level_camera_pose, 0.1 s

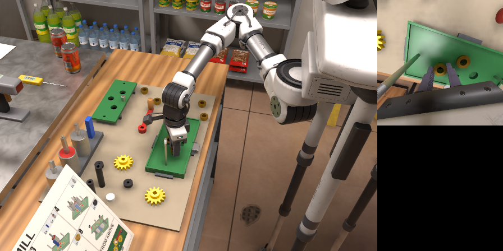R -22 886 837, -1 100 0, -30 0 95, 31. Base. Camera 938, 2 68 73, 100 -3 0
R494721459499600500470500595031 B500500500

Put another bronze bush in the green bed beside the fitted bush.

R495723459499600500470500595000
